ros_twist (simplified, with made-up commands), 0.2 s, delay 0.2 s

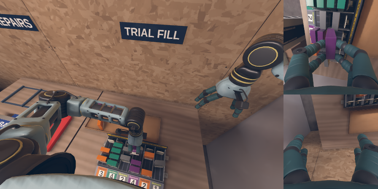R 441 -181 443, 0 0 -100, 0 100 0, 112, tips 19 -66 131, 19 66 131, -19 66 131, -19 -66 131. L 274 99 204, -16 -1 -99, 98 15 -16, 17, tips 19 17 131, 19 -17 131, -19 -18 131, -19 16 131. Base. Head 17 49. Camera 129 23 785, 63 20 -75, 30 -95 0

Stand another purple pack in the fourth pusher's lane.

right_twist: {linear: {x: 0.000, y: 0.000, z: 0.000}, angular: {x: 0.00, y: 0.00, z: 0.00}}
right_gripper: {position: 0.112}
right_thumb: {thumb_x: 0.000, thumb_y: 0.000, thumb_z: 0.000}
right_index: {index_x: 0.000, index_y: 0.000, index_z: 0.000}
right_middle: {middle_x: 0.000, middle_y: 0.000, middle_z: 0.000}
right_ring: {ring_x: 0.000, ring_y: 0.000, ring_z: 0.000}
left_twist: {linear: {x: -0.003, y: -0.002, z: 0.000}, angular: {x: 0.00, y: 0.00, z: 0.00}}
left_gripper: {position: 0.003}
left_thumb: {thumb_x: 0.000, thumb_y: 0.000, thumb_z: 0.000}
left_index: {index_x: 0.000, index_y: 0.000, index_z: 0.000}
left_middle: {middle_x: 0.000, middle_y: 0.000, middle_z: 0.000}
left_ring: {ring_x: 0.000, ring_y: 0.000, ring_z: 0.000}
cmd_vel: {linear: {x: 0.000, y: 0.000}, angular: {z: 0.00}}
head: {pan: 0.00, tilt: 0.00}
